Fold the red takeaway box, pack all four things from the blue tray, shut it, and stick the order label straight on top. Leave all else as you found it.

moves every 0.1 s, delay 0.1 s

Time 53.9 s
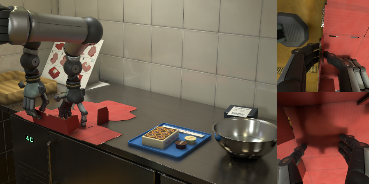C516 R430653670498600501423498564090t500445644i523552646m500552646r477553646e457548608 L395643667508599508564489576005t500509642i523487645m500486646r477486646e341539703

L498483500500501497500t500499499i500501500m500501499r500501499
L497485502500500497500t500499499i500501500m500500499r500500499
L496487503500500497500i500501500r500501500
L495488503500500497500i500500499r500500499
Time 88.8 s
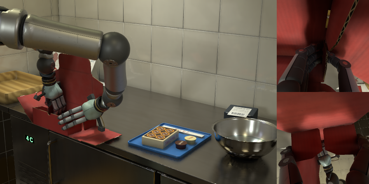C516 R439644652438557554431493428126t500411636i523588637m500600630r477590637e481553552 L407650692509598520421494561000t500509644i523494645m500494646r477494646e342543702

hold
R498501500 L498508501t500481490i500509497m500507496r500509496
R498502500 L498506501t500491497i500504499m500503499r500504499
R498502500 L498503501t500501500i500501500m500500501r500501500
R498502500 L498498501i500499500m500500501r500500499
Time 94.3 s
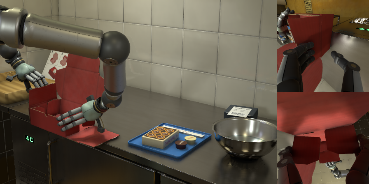C516 R438645652438557554431493428126t500409634i523591635m500601629r477594634e481552552 L391627694561576477446561558046t500532645i523467646m500469647r477469647e276544705

Rt500501501 L511506488503499501500t500503500i500496500m500498500r500498500
Rr500497502 L511509488t500506500i500493500m500495500r500495500
L510511489t500507500i500489500m500493500r500493500
L510512490i500488500r500493500e518504504
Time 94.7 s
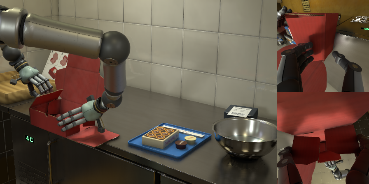C516 R439646652438557554431493428126t500408634i523590635m500601629r477594634e481552552 L396630690560577480445558560054t500537645i523465646m500465647r477465647e282546707

Rm500500501r500497502 L508509492i500488501e514503503
hold
Rt500502502m500500501 L499503498
L499501499t500501500i500499501
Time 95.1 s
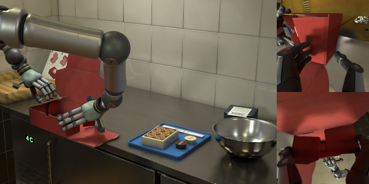C516 R439645652438557553431493428126t500408634i523590635m500603628r477593634e481552552 L399633687560577480445559560064t500542645i523453646m500460647r477459647e286547707

Rt500503502m500498501 Li500501501
Rm500496502 Li500503501
Li500504500
L500500498502500502500t500498500i500503500m500502500r500502500
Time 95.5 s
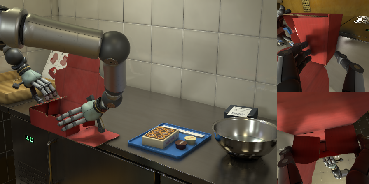C516 R439645652438557554431493428126t500408635i523590635m500601629r477593634e481552552 L399633687560577479445559560065t500542645i523452647m500460647r477459647e286547707

L500500498503499505500i500505500
L500500497504499507500t500495500i500508500m500505500r500505500
Rm500501499 L500501497505499507500i500511500
L500501497505500507500t500495500i500512500m500505500r500505500
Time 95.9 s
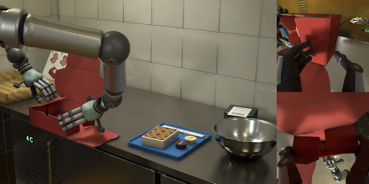C516 R439645652438557554431493428126t500408635i523590635m500600630r477593634e481552552 L399633687555582483441552561059t500540645i523455646m500462647r477462647e289546708

Rm500502498 L499501497505500508500t500499500i500502500m500501500r500501500
L499501497505499508500t500494499i500503500m500503500r500503500
Rm500503498r500497501 L500501497505499508500t500486498i500506500m500508499r500507499
Rt500503501 L500502497505499507500t500484497i500508500m500509499r500509499
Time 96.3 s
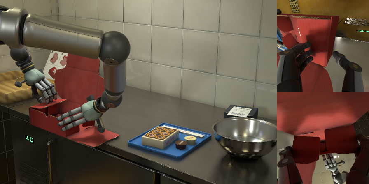C516 R439645652438557554431493428126t500408635i523590635m500600630r477593634e481552552 L399634686546588489435542564052t500536645i523459646m500466647r477465647e297544710

Rm500503498 L500504497507499506500t500479495i500512499m500512498r500512498
L499508496509499506500t500482495i500515498m500512498r500512498
Rt500502501m500499501r500498501 L499515495512498505500t500488497
L499519493514498504500t500496500i500508500m500506500r500503501
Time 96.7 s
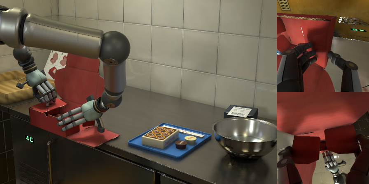C516 R438645652438558553431493428126t500409634i523590635m500603628r477593634e481552552 L400636685538592500431529566028t500520642i523466646m500474646r477478645e305543710

L498522492515498503500t500503502i500502501m500501501r500497502e533507497
Rt500502501 L497528493517497503500t500503502i500502502r500495502e538511495
Rt500502502m500498501r500499501 L496533494518497504500t500503502i500504503m500499502e543519491
L495533496515498505500t500502501i500508503m500497503r500496501
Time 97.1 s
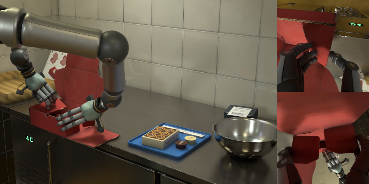C516 R438645651438557554431493428126t500408634i523590635m500602629r477592634e481552553 L401637683539590520428516567033t500527644i523463644m500476644r477477646e315543710

Rt500498499i500503499m500497502 L493532499510499506500t500497499i500502503m500497502r500501500
Rm500494504 L492531501506500507500t500491498i500504503m500499502r500503500
Rr500499500 Lr500504499
Rt500499499m500494503r500500499
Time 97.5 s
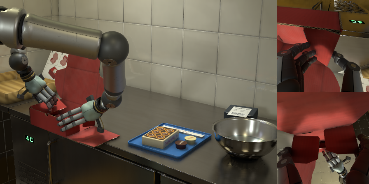C516 R438646651438557554431493428126t500406633i523593634m500598632r477592635e481553553 L401638682540587527427513567041t500532645i523457644m500473645r477477647e321545709

Rt500504503i500498501m500502499r500499501
Rt500505503m500503498
R500499503t500504503m500504497
Rm500501500
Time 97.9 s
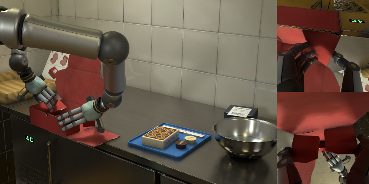C516 R439645651438557554431493428126t500407633i523592635m500598631r477592635e481553553 L401638682540587529426512567042t500531645i523457645m500471643r477479646e322545709

Rt500501501r500499500
hold
Rm500499501
Ri500501500 L491525501
R498499503t500501500 L493519500
R496499505 L494513499
R495499505 L495512499
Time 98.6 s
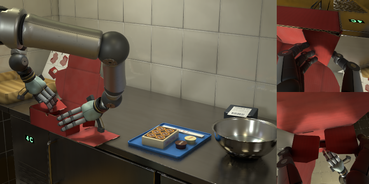C516 R439645652438557554431493428126t500407633i523592635m500600631r477592634e481553553 L401638682539587529426511567042t500531645i523457646m500471643r477479646e322545709

R495499505t500503502i500498501m500496503r500499501 L495512500502501506500t500489498i500509500m500504502r500501500
R495499504t500506504i500497501m500493505r500497502 L495510502495502507500i500509501
Rt500509506i500496502m500491506r500495503 L495507504488503508500t500487497i500510500m500504502r500502500
Rm500491506 L496503505485503508500t500486497
